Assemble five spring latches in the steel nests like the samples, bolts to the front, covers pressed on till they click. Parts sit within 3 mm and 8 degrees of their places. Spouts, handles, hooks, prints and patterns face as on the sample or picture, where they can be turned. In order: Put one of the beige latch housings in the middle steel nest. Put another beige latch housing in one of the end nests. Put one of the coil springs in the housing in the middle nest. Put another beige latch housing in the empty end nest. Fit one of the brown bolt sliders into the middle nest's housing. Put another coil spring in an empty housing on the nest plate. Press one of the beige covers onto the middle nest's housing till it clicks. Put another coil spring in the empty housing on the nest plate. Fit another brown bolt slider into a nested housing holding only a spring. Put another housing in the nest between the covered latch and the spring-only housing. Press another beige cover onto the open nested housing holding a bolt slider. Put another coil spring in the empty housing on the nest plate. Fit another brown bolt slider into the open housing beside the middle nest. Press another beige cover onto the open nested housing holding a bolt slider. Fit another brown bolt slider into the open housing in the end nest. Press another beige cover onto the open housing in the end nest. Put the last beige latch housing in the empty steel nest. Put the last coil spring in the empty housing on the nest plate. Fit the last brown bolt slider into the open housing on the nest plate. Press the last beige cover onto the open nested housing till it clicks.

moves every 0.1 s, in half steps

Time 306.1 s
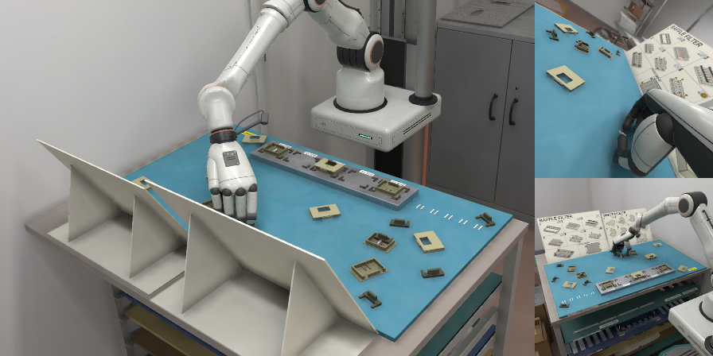C530 R472726592500600500524500403001t525550655i525583657m509561605r486557594l470555585e518616695

R500500502t500503500i501495500
R500502502t500503500i501495500
Rt500503500i500495500
Rt500504500i500495500
Rt500504500
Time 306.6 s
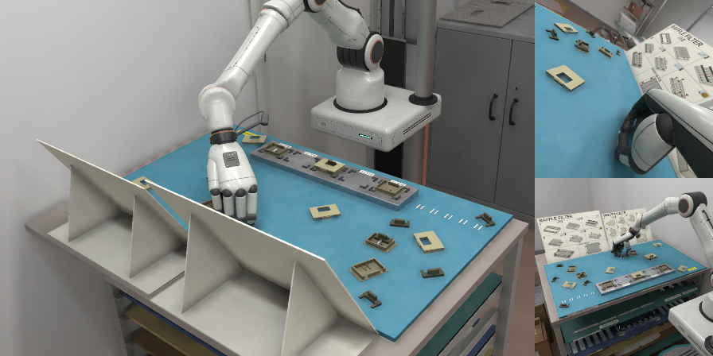C530 R472726592500600500524500403000t525554655i526576657m509561605r486557594l470555585e518616695

Rt500500499i500500499
Rt500502498i500498498m500500498r500500498l501501498
Ri501497498m500499495r500500496l501501496
R500494502r500500496
R500488502t500503499m500500495r500500496l501501496
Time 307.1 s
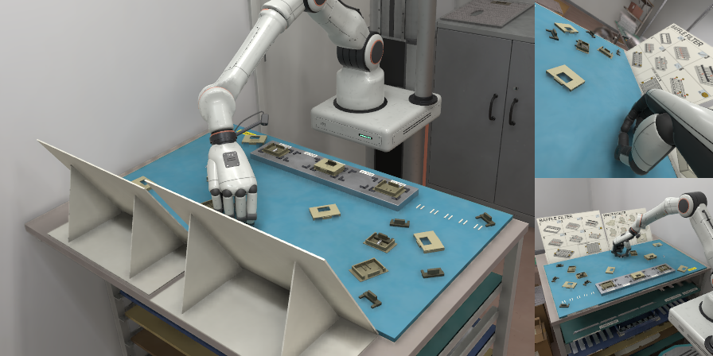C530 R472726592500600500524500403000t524554654i527576656m509561602r486557591l470556582e518616695

R505468503i500497499m500500495r500500496l501501497
R513448504500498500500m500500496r500501496l500501497
R542442507500490500500m500500496r500501496l500500497
R575452513500484500500m500501497r500501496l500501497
R606470516500480500500
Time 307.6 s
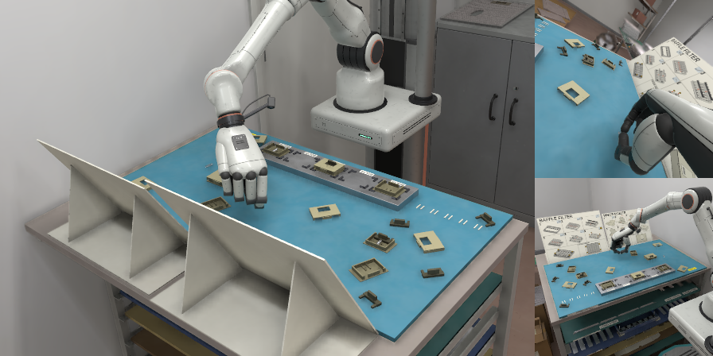C530 R481715593499600500530500405000t524555654i526576657m509561594r486558584l470557576e524609699

R627486519500474500500m500502498r499502498l500501498
R638498521502472498500
R640500521502472498500
R640500521502472498500
R640500521502472498500
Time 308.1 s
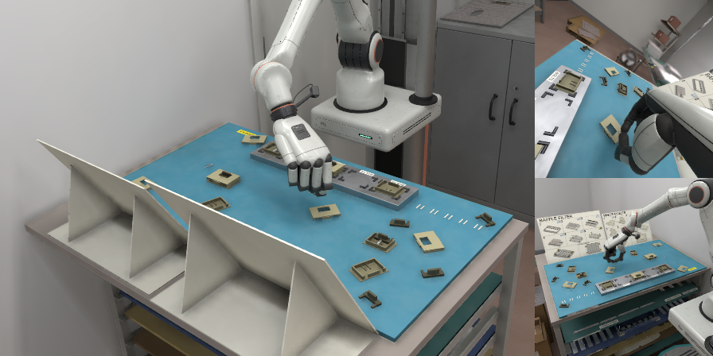C530 R517713598499600500553500415000t524555654i526576657m509563592r486560582l469559574e538600705

R640502523502472498500
R640504523502470498500
R629506520502472498500
R615510519500478498500
R582510514499484496500
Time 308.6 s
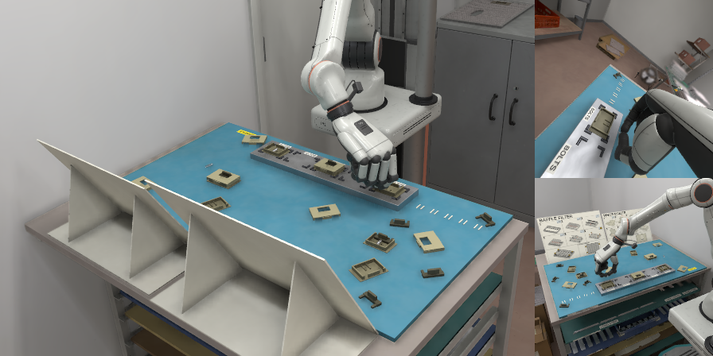C530 R549714602498600500571501429000t524555654i526576657m509563592r486560582l469559574e549596708

R548508508501490496500
R519504505
hold
R500498502
hold
